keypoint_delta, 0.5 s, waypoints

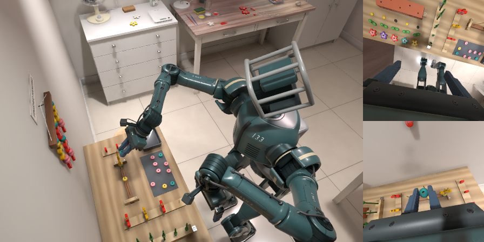R -247 910 608, -65 71 -28, -39 1 92, 22. L 86 797 342, 0 100 0, -41 0 91, 110. Base. Camera 1165, 0 76 65, 100 0 0

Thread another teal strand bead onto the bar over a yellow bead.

R478506492498500505503500495 L500500500 B500500500
